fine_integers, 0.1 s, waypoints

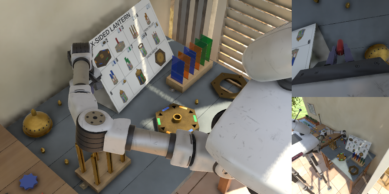R 824 -51 100, 1 0 -100, -1 100 0, 21. Base. Camera 74 600 1123, 41 -56 -72, -80 -60 1
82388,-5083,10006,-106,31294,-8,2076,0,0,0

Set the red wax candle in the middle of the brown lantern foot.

75599,-7710,12006,3,31415,-6,0,-67,0,0
